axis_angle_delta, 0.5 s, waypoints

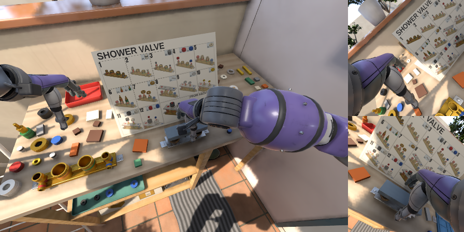R 452 -42 80, 0 0 -100, 94 34 0, 88, tips 15 -6 124, 24 95 126, 6 100 125, -10 40 66. L 445 285 178, 0 0 -100, -100 0 0, 96, tips 15 12 123, 21 -106 124, 4 -106 125, -13 -107 122. Base. Head 0 52. Camera 174 0 485, 62 0 -78, 0 -100 0

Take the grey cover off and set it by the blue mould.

right position: -0.1 0.0 -1.3; gripper: 5.6; thumb: 0.0 1.8 0.0; index: 0.0 -1.4 0.0; middle: 0.0 -1.6 0.0; ring: 0.0 0.0 0.0
left position: 0.0 0.0 0.0
base: 0.0 0.0 0.0
